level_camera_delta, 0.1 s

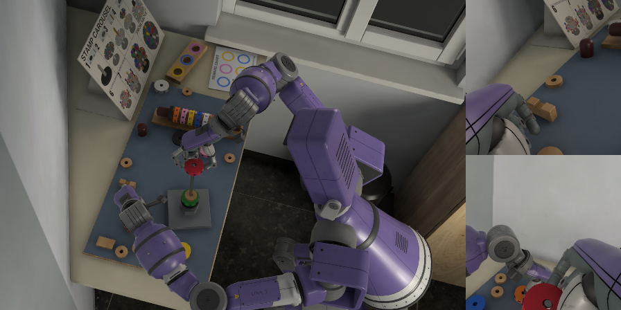R 43 1268 745, 0 94 -34, -100 0 0, 31, tips 15 15 110, 16 78 110, 6 45 63, -10 44 55. L -112 1506 752, 25 94 23, 67 0 -74, 27, tips 16 -18 107, 16 -75 108, 6 -44 74, -10 -40 66. Base. Camera 1539, 10 84 53, 99 -12 0

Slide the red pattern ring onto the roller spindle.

R500505500500500500485t501508499i501492499m500500500r500500500 L500500500500500500501t500500501i500501500m500500500r500500500 B500500500
